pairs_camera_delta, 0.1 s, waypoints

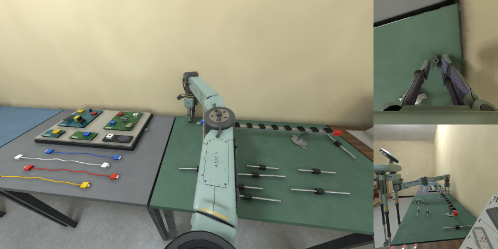R 23 -49 811, 0 79 61, 34 -57 75, 26. Base. Camera 499, 0 -79 -61

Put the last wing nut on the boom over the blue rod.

position x=+0 y=+17 z=+11 rotation rx=-0.3 ry=-0.5 rz=+0.2 grip=+1 | base forward=+0 left=+0 turn_left=+0.0
